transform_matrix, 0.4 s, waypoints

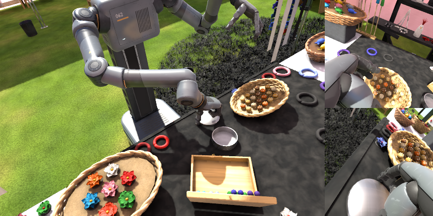R 624 40 12, 1 2 -100, 10 99 2, 70, tips 17 -12 122, 29 105 124, 6 43 75, -13 40 67. L 527 301 277, 32 -69 -65, -81 -55 18, 96, tips 17 13 122, 29 -106 124, 6 -107 125, -18 -107 121. Camera 1076 -382 662, -66 31 -68, 53 84 -14
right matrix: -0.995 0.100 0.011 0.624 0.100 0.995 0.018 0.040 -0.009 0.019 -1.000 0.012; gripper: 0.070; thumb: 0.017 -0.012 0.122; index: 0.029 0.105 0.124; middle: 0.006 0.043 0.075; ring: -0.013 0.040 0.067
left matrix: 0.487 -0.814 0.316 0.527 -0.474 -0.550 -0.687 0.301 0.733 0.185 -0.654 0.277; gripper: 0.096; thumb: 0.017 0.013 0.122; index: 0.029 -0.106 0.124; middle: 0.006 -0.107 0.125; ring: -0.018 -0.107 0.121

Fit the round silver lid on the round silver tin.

right matrix: -0.993 0.117 0.008 0.624 0.117 0.993 0.027 0.038 -0.005 0.027 -1.000 0.007; gripper: 0.051; thumb: 0.017 0.001 0.125; index: 0.028 0.093 0.126; middle: 0.006 0.043 0.073; ring: -0.013 0.040 0.064
left matrix: 0.488 -0.814 0.315 0.527 -0.475 -0.550 -0.687 0.300 0.733 0.185 -0.655 0.277
